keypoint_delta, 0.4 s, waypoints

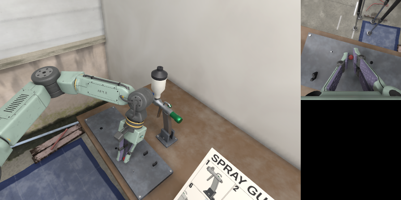R -68 602 344, -23 92 -32, -81 0 59, 12. Base. Camera 1466, 3 67 74, 100 -5 0

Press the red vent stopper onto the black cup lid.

R500473500496501504504501498 B500500500
